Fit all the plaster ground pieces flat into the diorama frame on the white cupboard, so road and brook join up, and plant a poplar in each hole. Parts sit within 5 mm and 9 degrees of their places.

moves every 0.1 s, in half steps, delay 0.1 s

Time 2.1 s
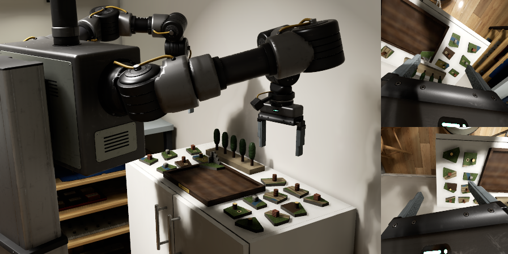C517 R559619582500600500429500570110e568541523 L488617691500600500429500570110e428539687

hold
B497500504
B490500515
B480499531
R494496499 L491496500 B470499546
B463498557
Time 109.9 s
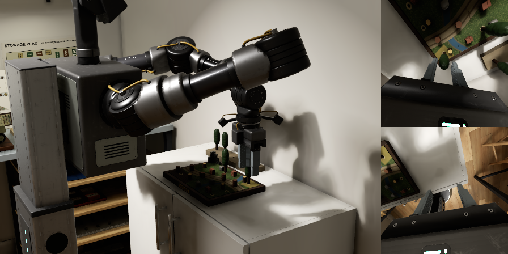C517 R538635585500600499539499408060e550545529 L545652644500600500525500597034e492566673

L509474554e492472521
L516492588e494492539
L523498612e495502547
L525500626
L522500622
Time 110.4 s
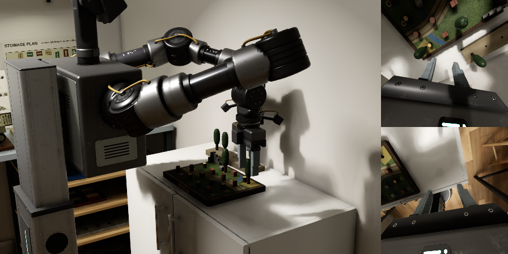C517 R538635585500600500539500408060e550545529 L548644662500600500525500597040e490559680

L520498608
L518498589
L512498557
L505498529
L503502513
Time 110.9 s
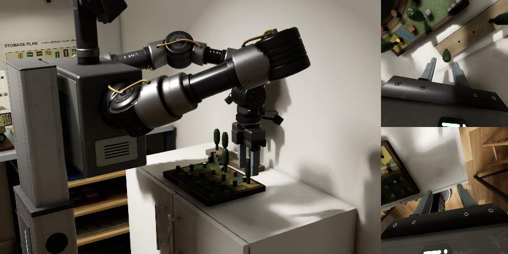C517 R538635585500600499539499408060e550546529 L553644688500600500525500597040e489563686

L501504503
hold
hold
hold
L497514501
L496530500
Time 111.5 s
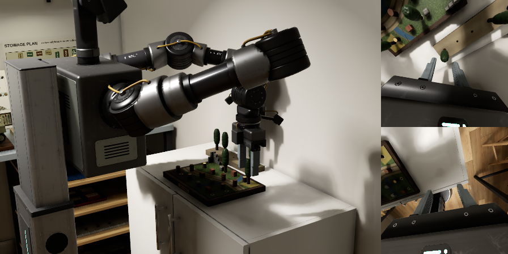C517 R538635585500600499539499408060e550546529 L553644688500600500525500597040e490563686

L496546500
L499550502
L500552500
L500544500
L500534500
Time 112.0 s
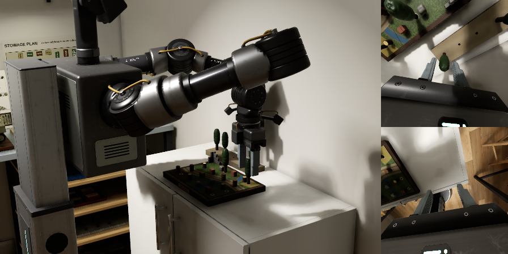C517 R538635585500600499539499408060e550546529 L553655689500600500525500597040e490570687

L500520500500500500500
L500508500
hold
hold
L500500500500500500460
hold
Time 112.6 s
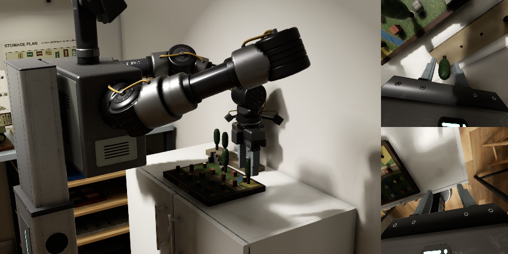C517 R538635585500600499539499408060e550546529 L552660689500600500525500597040e491574687

hold
hold
hold
hold
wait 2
L500482500
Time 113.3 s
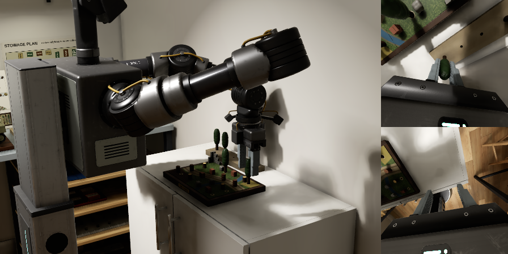C517 R538635585500600499539499408060e550546529 L553660688500600500525500597022e491574687

L498466499
L497458496
L493464488
L480472463
L468476433
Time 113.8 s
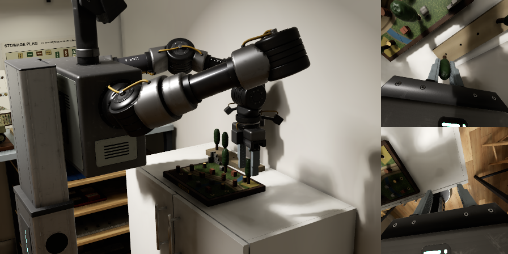C517 R538635585500600499539499408060e550546529 L552653687500600500525500597022e490569687

L454478404e488460514
L444480383e492464503
L439482371
L439486371
L439492371
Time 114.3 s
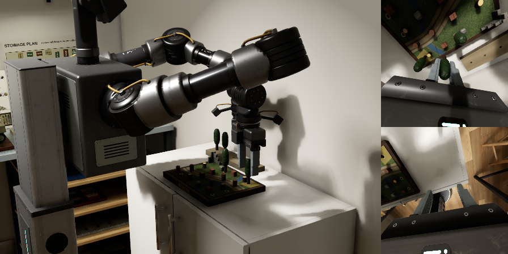C517 R538635585500600499539499408060e550545529 L539647659500600501525499597022e488560690

L440496377
L449504395e509500451
L460512418
L477524451
L490530479
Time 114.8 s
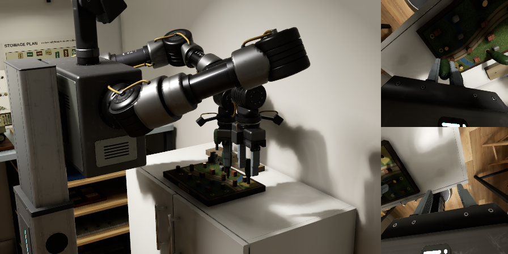C517 R538635585500600500539500408060e550546529 L527648633500600501525499597022e490560678

L497526496
L500516500
hold
L500504500
L500502500
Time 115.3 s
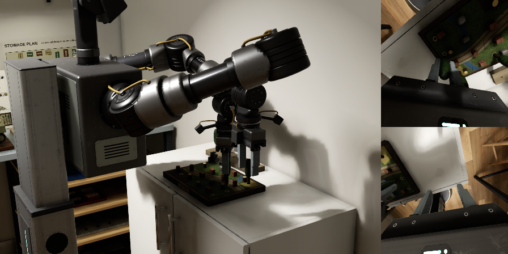C517 R538635585500600499539499408060e550546529 L526653630500600500525500597022e491564677

hold
hold
hold
L498506499
L498514499
L500518500
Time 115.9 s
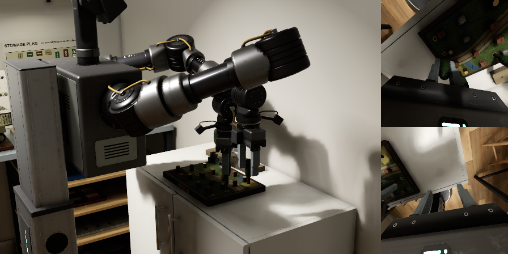C517 R538635585500600499539499408060e550546529 L526654630500600500525500597022e491564677

L499516502
L499514502
L500512500
L500508500
hold
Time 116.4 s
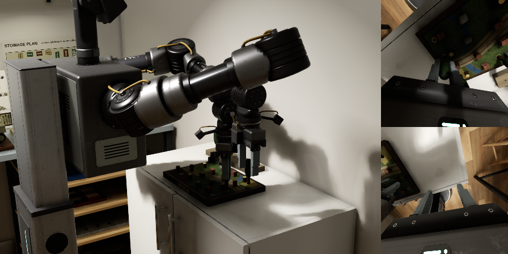C517 R538635585500600499539499408060e550546529 L526658630500600500525500597022e492567677

L500502500
hold
hold
hold
L497504501
L497508501
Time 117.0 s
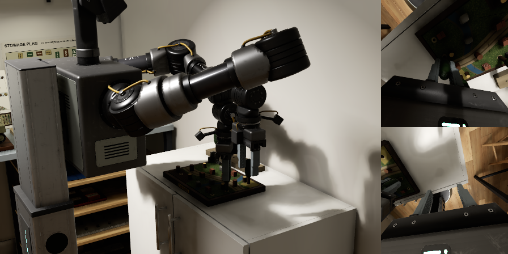C517 R538635585500600499539499408060e550546529 L526659630500600500525500597022e492568676

L500508500
L500504500500500500515
L500500500500500500512
hold
L500496500
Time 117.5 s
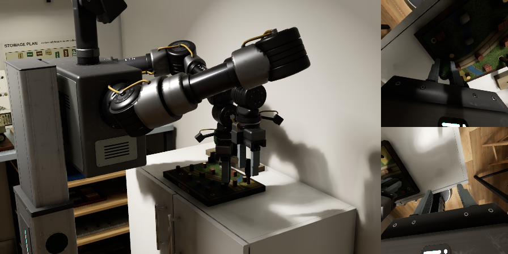C517 R538635585500600499539499408060e550546529 L526660630500600500525500597024e492569676

L500490500
L500474500
L499456502500500500506
L498436504
L498428513e485436508
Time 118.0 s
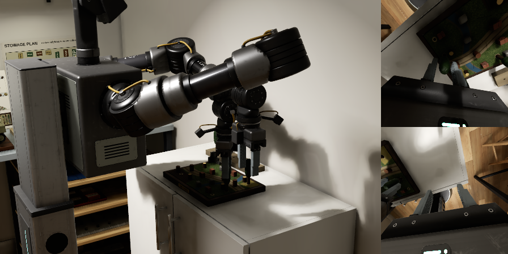C517 R538635585500600499539499408060e550546529 L526655630500600500525500597034e492565677

L502448537500504500500e481438524
L503478566500506500500e482462545
L506496601500508500500e480482573
L508500624499510502500
L509498636499510502500
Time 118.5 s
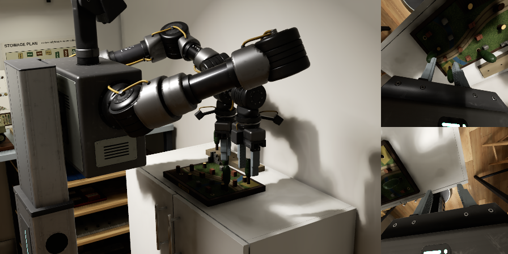C517 R538635584500600500539500408060e550546529 L526644643500600500529500596040e487554686

L509498636500510500500
L508498638501512498500
L509498636500512500500e464490567
L509500639500510500500e467498562
L509500636502510501500
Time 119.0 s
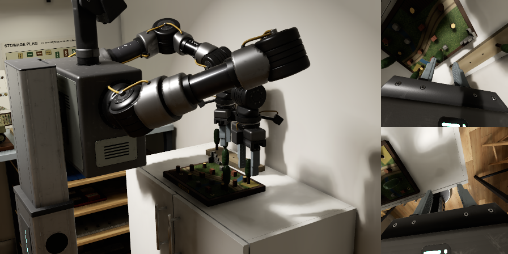C517 R538635585500600500539500408060e550546529 L528644679500600499539501592040e478553708

L506500637502510501500
L508498633500512500500
L508498620501510498500
L506498601501508498500
L504498564
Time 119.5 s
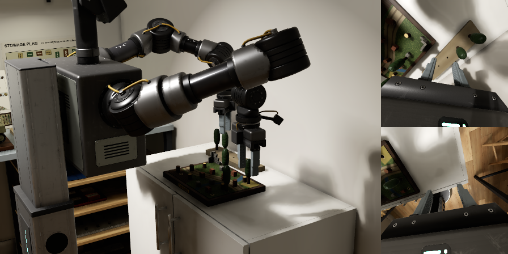C517 R538635585500600499539499408060e550545529 L530644714500600499547501588040e471554720

L503500535502502501500
L501502512
L501504503
hold
hold
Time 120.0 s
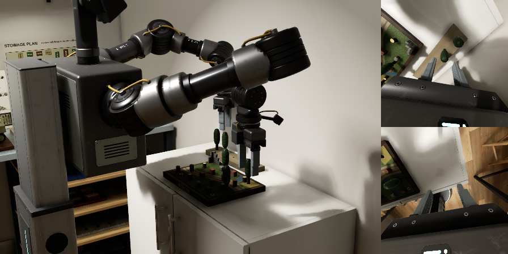C517 R538635585500600500539500408060e550545529 L531644723499600500549500587040e471555721

hold
hold
L499514497
L498528499501502498500
L497544501
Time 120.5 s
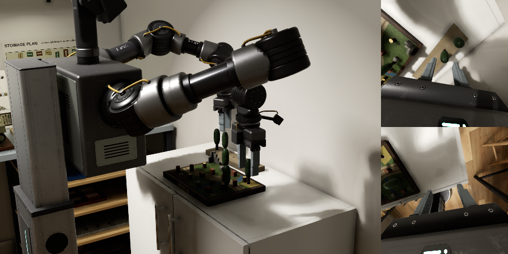C517 R538635585500600500539499408060e550545529 L530646723499600500549500587040e471556721

L500550500
L500552500
L500546500
L500534500
L501520498
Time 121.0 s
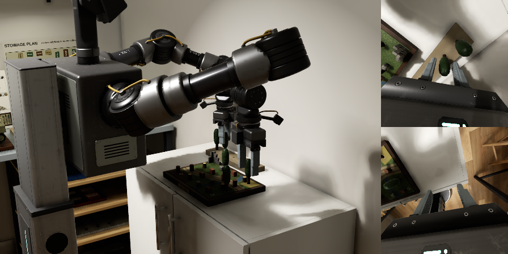C517 R538635585500600499539499408060e550545529 L530659723500600500550500587040e472564722

hold
hold
hold
L499500502500500500460
hold
hold
